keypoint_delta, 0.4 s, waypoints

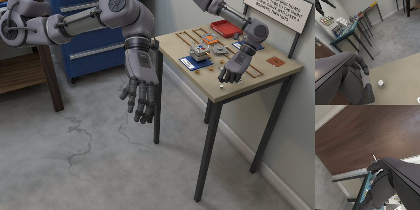R -44 506 565, -36 87 -34, 56 -10 -82, 96, tips 15 -12 123, 26 105 124, 5 106 125, -16 106 122, -40 102 103. L 311 746 1001, -6 100 5, 70 1 71, 11, tips 16 -28 108, 23 -65 110, 5 -44 74, -11 -40 66, -27 -37 59. Base. Camera 797, 2 66 75, 100 -3 0

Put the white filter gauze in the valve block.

Rt500500500 L488542513496500497502500503t500500500i500500500m500500500r500499500l500500500 B500500500
